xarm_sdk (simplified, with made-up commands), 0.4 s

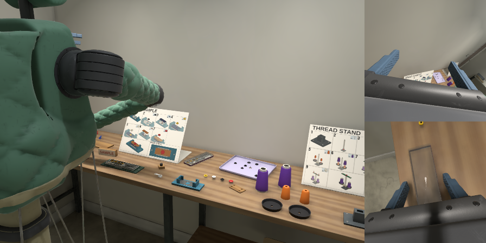R 602 451 37, 3 56 -83, 100 -5 0, 76. L 758 457 678, 71 -69 -12, -63 -71 33, 110. Base. Camera -615 -808 711, 87 39 -29, 41 -91 -1
right.set_servo_cartesian([602.1, 451.5, 37.4, 179.8, -34.2, 87.0])
right.set_gripper_position(585)
left.set_servo_cartesian([758.3, 457.4, 678.2, 110.9, -69.5, 26.3])
left.set_gripper_position(850)
base.move(0.0, 0.0, 0.0)

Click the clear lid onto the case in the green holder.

right.set_servo_cartesian([601.0, 451.9, 22.3, 179.8, -34.6, 87.1])
left.set_servo_cartesian([758.5, 457.6, 678.1, 110.8, -69.6, 26.4])
